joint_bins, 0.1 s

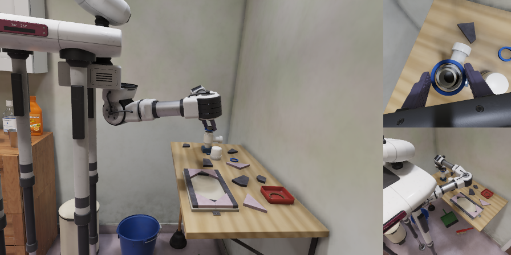R joints 35 100 -84 119 -107 74 63, 725 231 146, 48 23 -85, 43 -90 0, 57. Torso joints 664. Base. Camera 233 -1011 463, 29 93 -24, 96 -27 9

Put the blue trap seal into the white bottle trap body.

129 127 127 130 124 127 130 81 128 128 128 128
